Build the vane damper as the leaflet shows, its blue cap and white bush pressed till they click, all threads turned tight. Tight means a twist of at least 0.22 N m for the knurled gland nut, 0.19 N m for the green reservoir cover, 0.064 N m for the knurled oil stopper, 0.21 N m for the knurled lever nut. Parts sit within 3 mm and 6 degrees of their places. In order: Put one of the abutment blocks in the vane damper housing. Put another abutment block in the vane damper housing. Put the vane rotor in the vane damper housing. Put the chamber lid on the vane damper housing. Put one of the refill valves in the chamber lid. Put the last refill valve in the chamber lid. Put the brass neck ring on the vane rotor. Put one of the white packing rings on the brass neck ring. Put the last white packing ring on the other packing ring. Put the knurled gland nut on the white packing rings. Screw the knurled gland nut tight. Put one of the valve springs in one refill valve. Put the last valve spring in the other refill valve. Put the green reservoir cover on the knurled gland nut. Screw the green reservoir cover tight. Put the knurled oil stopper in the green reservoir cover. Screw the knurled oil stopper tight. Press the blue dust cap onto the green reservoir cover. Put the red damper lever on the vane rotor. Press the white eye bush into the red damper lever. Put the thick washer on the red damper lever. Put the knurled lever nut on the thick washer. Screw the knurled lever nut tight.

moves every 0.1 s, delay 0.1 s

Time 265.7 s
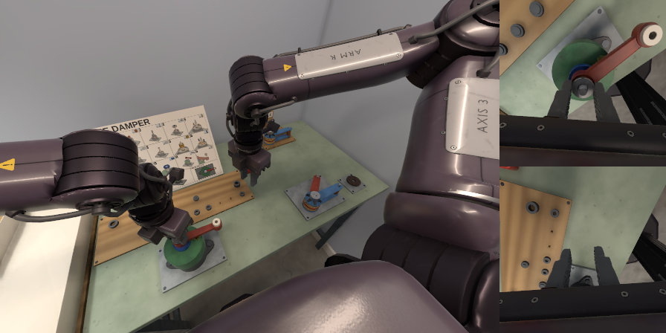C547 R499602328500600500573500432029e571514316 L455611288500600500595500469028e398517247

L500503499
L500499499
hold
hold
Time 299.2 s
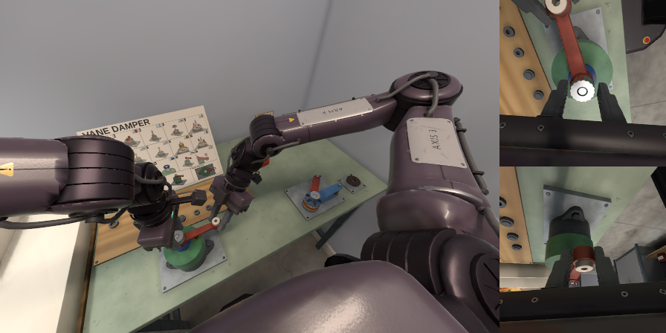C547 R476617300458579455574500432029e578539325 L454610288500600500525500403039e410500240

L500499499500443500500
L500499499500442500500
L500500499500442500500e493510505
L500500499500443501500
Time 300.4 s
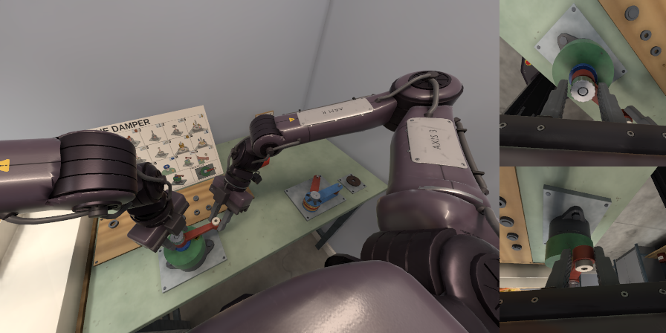C547 R476617300458579455574500432029e578539324 L455610288500600500524500597039e399513245

L500500499500443500500
L500500498500442501500e497508504
L500500498500443500500
L500500498500443500500e501500501
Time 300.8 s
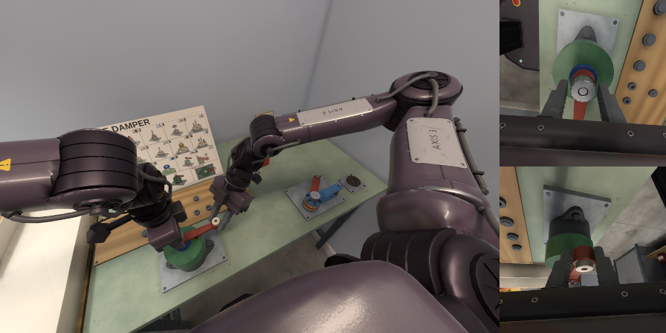C547 R476617300458579455574500432029e578539325 L455610288500600500440499580039e398517246

L500499499500445500500e503495500
L500499499500455500500
L500500498500467500461
L500500499500482500500
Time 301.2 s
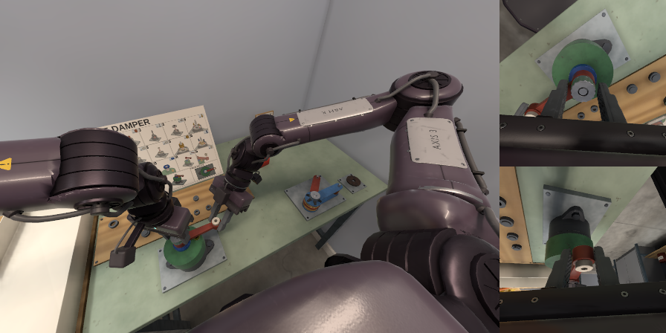C547 R476617300458579455574500432029e578539325 L455610288499600500401499514039e397517247

hold
L500499499
hold
hold
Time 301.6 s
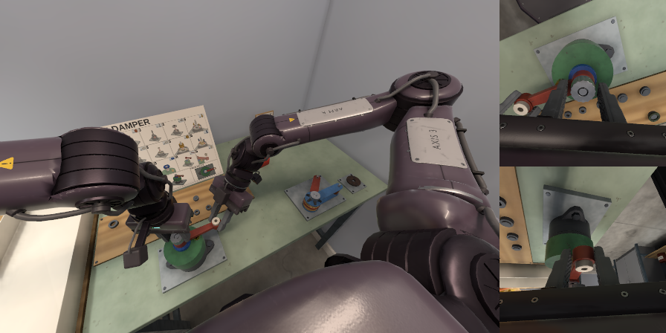C547 R476617300458579455574500432029e578539324 L455610288499600500400499498039e397518247

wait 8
L500500499
hold
hold
L500500499500512500500e502496499
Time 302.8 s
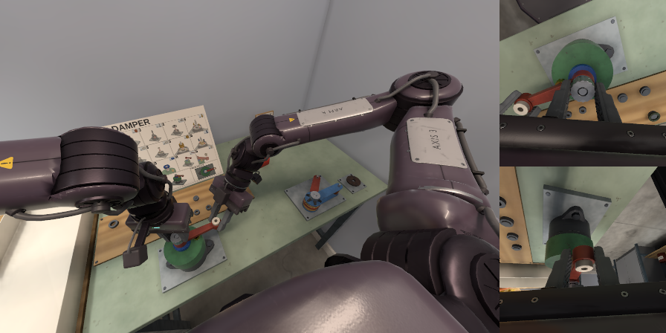C547 R476617300458579455574500432029e578539325 L455610288499600500400499498031e397518247

L500500499500525500500
L500500499500539500500
L500500499500549500500e504493498
L500500499500554500500
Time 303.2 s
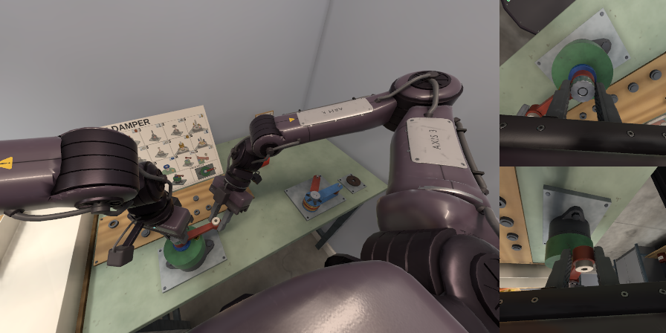C547 R476617300458579455574500432029e578539325 L454610288499600500406500533031e398517247

L500500499500555500500e505491497
L501500499500554500500
L501500499500554500500e505492498
L500500498500555499500
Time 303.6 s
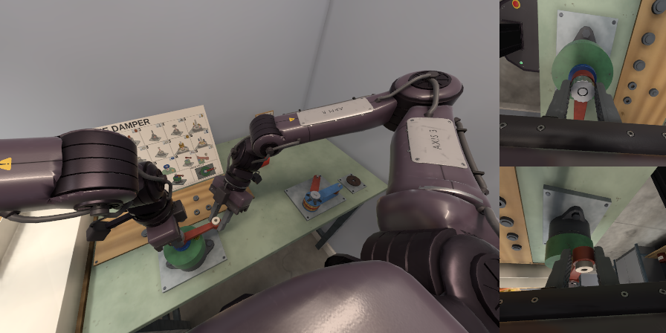C547 R476616300458579455574500432029e578539325 L455610288499600500460500592031e400512245

L500500498500555499500e505492497
L501500498500555500500
L501500499500555500500e508491498
L500500499500555500500
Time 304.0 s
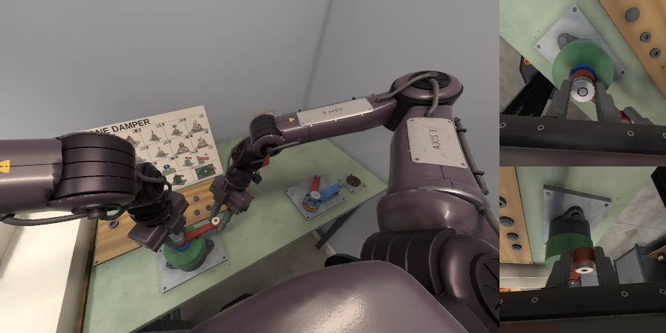C547 R476617300458579455574500432029e578539325 L455611288500600500542500591031e403509243

L500500499500555500500
L500500499500555500500e508491498
L500500498500554500500
L500500498500554500500e509491498
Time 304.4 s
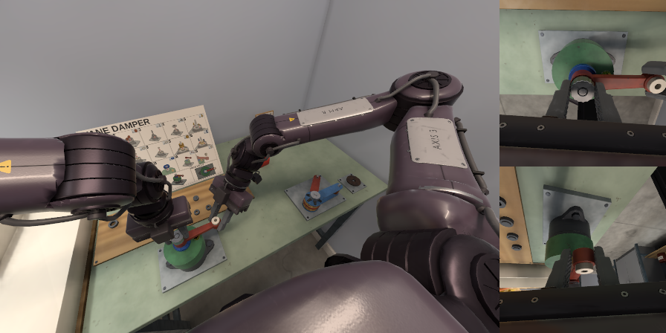C547 R476616300458579455574500432029e578539324 L455610288500600500596500529031e406505242

L500500498500553500500
L500500498500543499500
L500500498500531499500e506495499
L500500498500525500500
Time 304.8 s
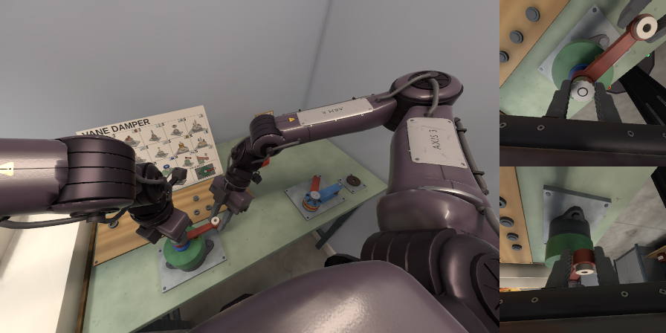C547 R476617300458579455574500432029e578539324 L454611288500600500589500455031e409501240

L500500498500524500500
L500500499500525500500
L500500499500525499500
L500500499500524499500
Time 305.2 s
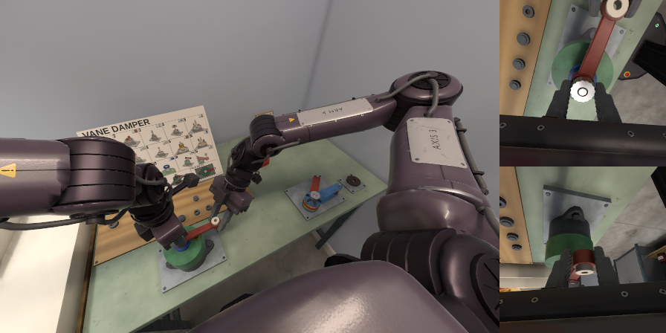C547 R476617300458579455574500432029e578539325 L455611288500600500566500425031e411499240

L500500498500524500500e507496499
L500500498500525500500
L500500498500526500500
L500500498500526500500
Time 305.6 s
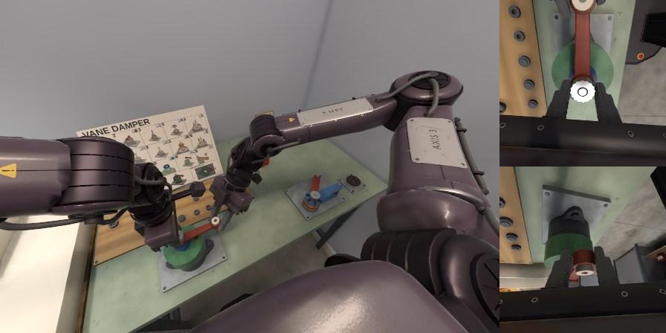C547 R476617300459579454574500432030e578539325 L455611288500600500534500406031e414497239

L500500498500524500500e497503504
L500500498500518500500
L500500498500512500500
R500499499 L499500499500497500500
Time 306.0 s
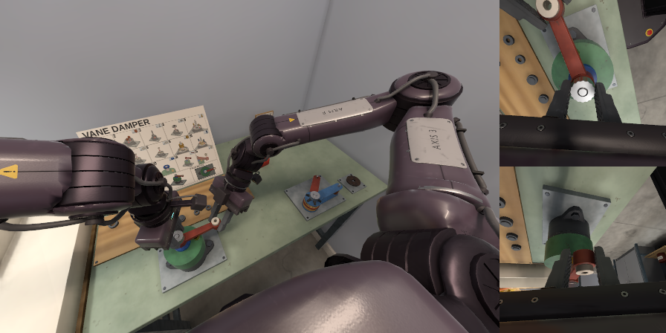C547 R476617300459579454574500432030e578539325 L455611288500600500502500400031e413497239

hold
L499500499
hold
R500500497
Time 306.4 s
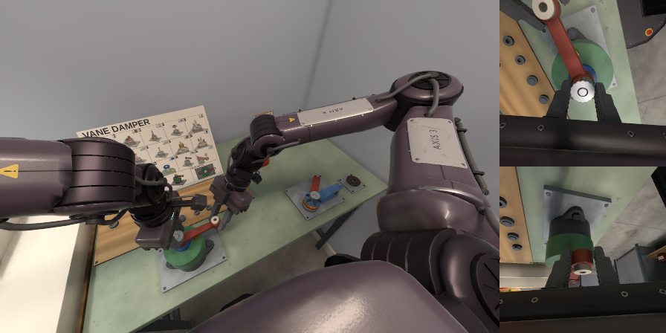C547 R476617300458579455573500432030e578539324 L455611288500600500503500400030e413498239

L499499499500501500500
L499499499500506500500
L499500499500512500500
L500500498500515500500
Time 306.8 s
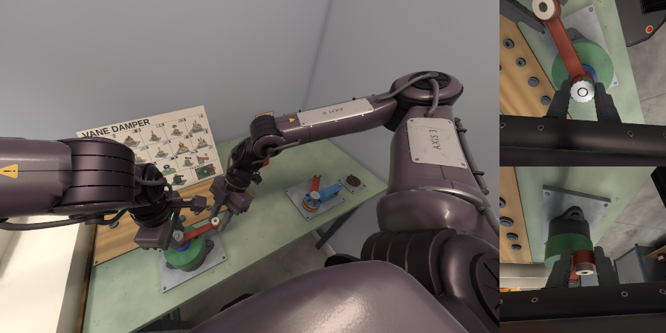C547 R476617299458579454574500432030e578539324 L454611288500600500497500400030e413498239

L500500498501517500500
L500499498500517500500
L500499498500517500500e500501501
L500499498500518500500e496504502
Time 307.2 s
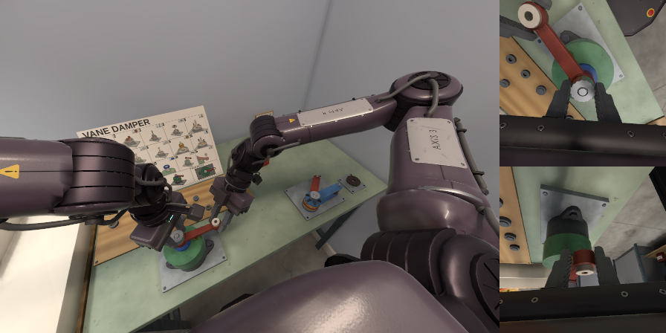C547 R476617299459579454574499433030e578539325 L454611288500600500475500403031e414497239

L500500498500517500500
L500500498500517500500
L500500498500515500500
L500500498500508500500
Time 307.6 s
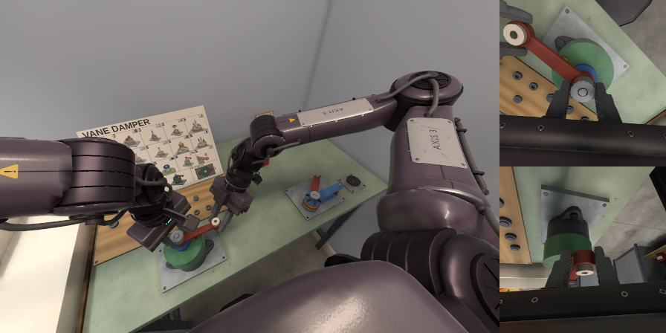C547 R476617299459579454574500432030e578539325 L454611288500600500452500412031e414497239

hold
hold
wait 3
L498500498
hold
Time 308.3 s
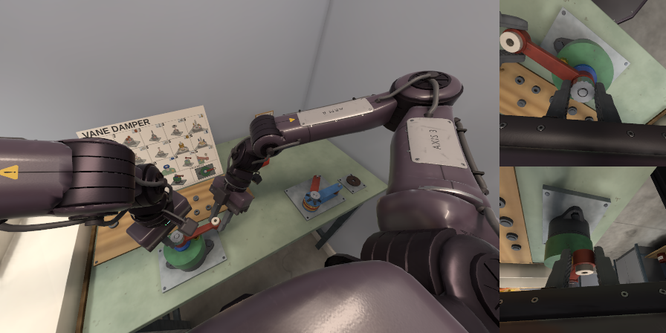C547 R476617300458579455574500432029e578539324 L454611288500600500448500415030e414497239

L498500498500500500500
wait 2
L499500498500507500500
L499500498500514500500
L499500498500516500500
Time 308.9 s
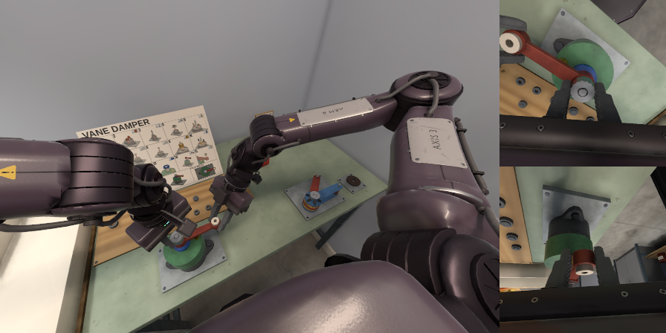C547 R476617300458579454574500432030e578539324 L454611288500600500444500417031e414497239

L499500498500516500500
L499500498500511500500
hold
hold
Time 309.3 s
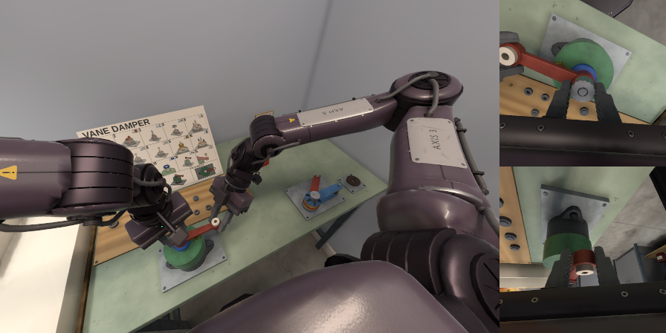C547 R476617299459579454574500433030e578539325 L454611288500600501430500429031e415496239

L499500498500502500510
hold
hold
hold
hold
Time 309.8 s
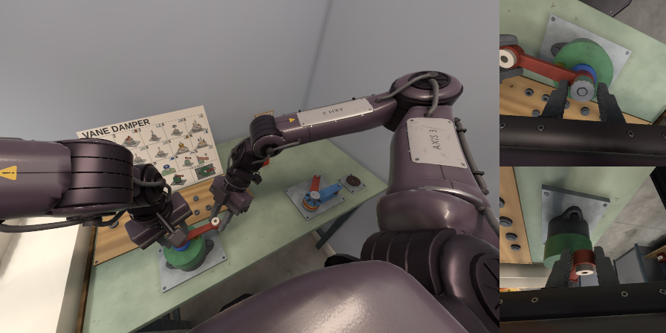C547 R476617300458579454574500432029e578539325 L454611288500600500429500430041e415496238

hold
L500499498500500500500
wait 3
R500500498500501500500
R501500497500502500500
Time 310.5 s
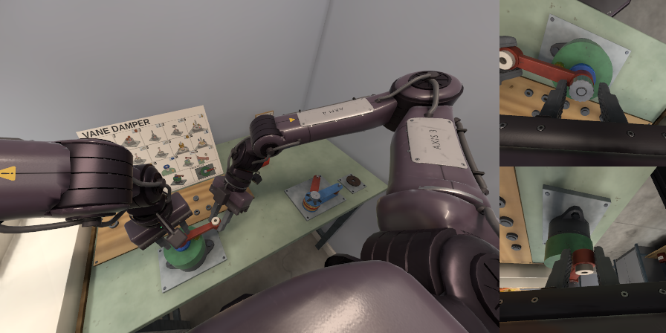C547 R476617300458579455574500432029e578539325 L454611288500600500429500430041e415496238

R501499497500502500500
R501499497500502500500
R500499498500502500500
hold
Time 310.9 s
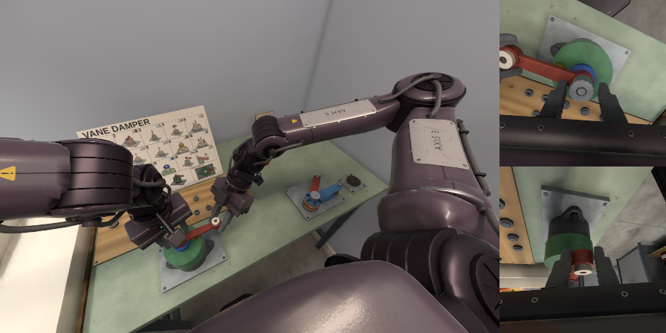C547 R476617299457579456571500430029e579539324 L454611288500600500429500430041e415496238

hold
hold
R500500498
hold
hold
R499500499500500500512
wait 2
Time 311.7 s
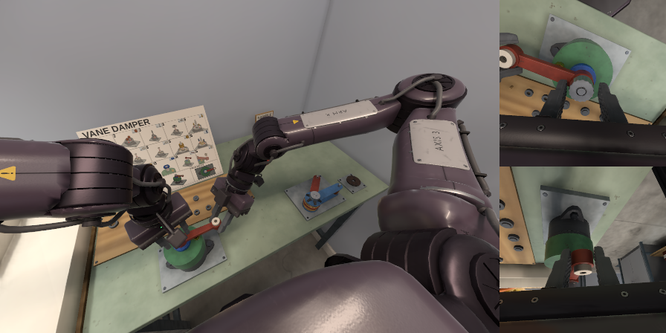C547 R476617299457579456571500429029e580540324 L454611288500600500429500430041e415496238

hold
hold
R500499498
R501498499 L500498499
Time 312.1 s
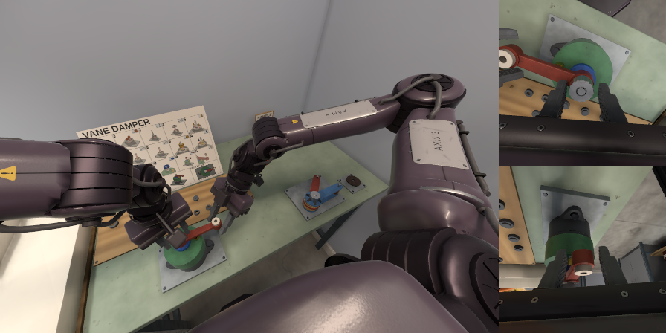C547 R476617299457579456571500429041e579540324 L454611288500600500429500430041e415496238

R503493502 L500493499
R507487506 L498487498500499500529
R514481514502500498500 L491482497500495500500e487501488
R520477523504500496528 L482480495500489500500e478505484
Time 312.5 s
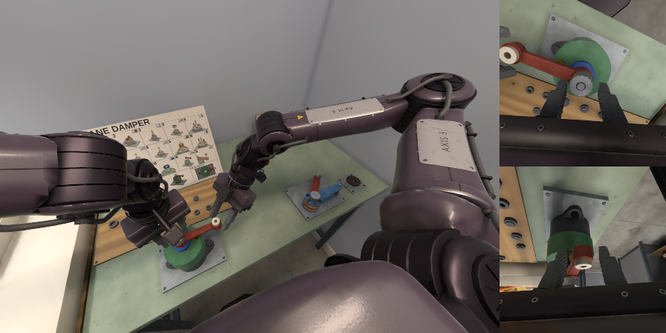C547 R479613301457579456571500429041e582539323 L453607288500600500430500429041e415495236

R523483532507500492500 L470484492500482500500e468513481
R526491538511500489500 L459488490500476500500e461521479
R527494541513500487500 L454490490500473500500e462524477
R528495542513500487500 L453490490500471500500e469522475
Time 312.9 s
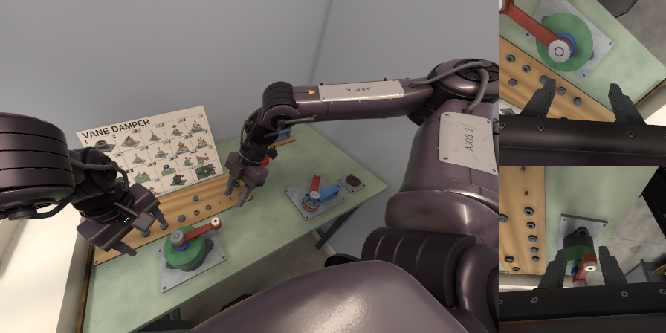C547 R489607317467589467571500429042e585533319 L439600285500600500454500411070e401501227

R528495541512499487500 L453491489500471500500
R527495538511500487500 L454493489500472501500
R521496529509500490500e487484499 L456495490500473501500
R514498519507500494500 L458497491500475501500
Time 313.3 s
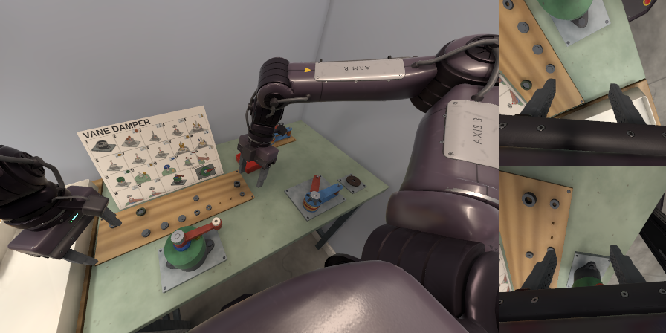C547 R501604334484597483571499429069e582526318 L419597280501600501496501400070e390509214

R507499510504500496500 L468498493500481501500
L481499495500488501500
L492499497
L499499499
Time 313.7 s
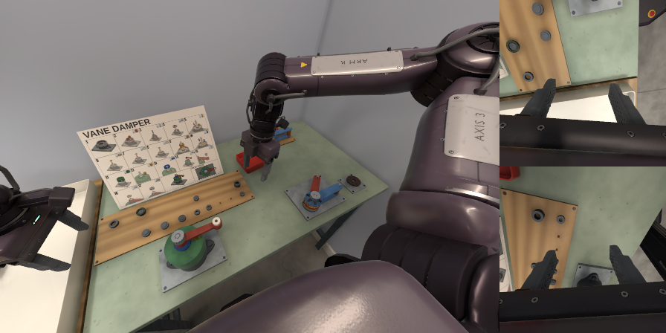C547 R503604338488599487571499429069e580522318 L407597278500600501522501402070e387514206

R502499499 L501499500500500500500
hold
hold
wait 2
L502499499
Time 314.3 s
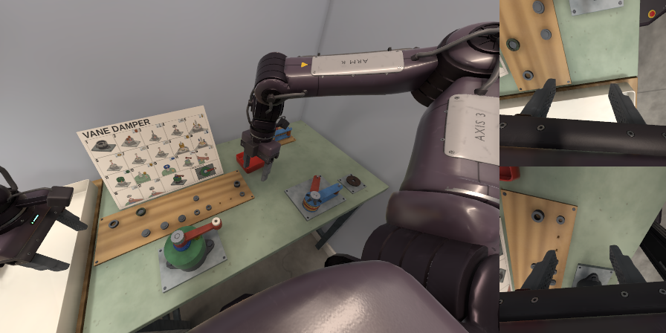C547 R503604338488599488571499429069e580522318 L406597278500600501522500402070e386514206

hold
hold
hold
hold
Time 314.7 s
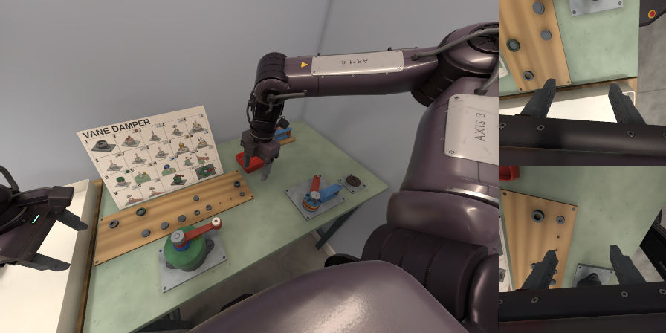C547 R503604338488599488571499429069e580522318 L407596278500600501522500402070e386514206

hold
hold
hold
hold
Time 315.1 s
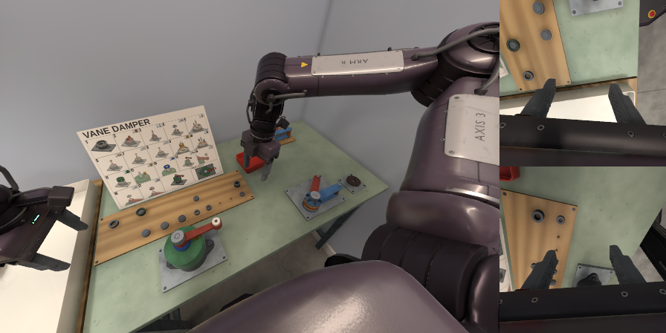C547 R503604338488599488571499429069e580522318 L407597278500600501522500402070e386514206

hold
hold
hold
hold
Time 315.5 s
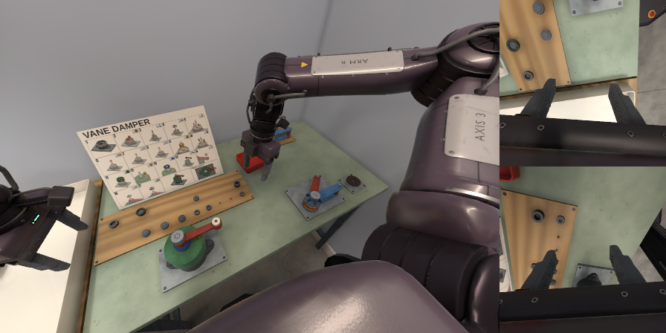C547 R503604338488599488571499429069e580522318 L407596278500600501522500402070e386514206

done
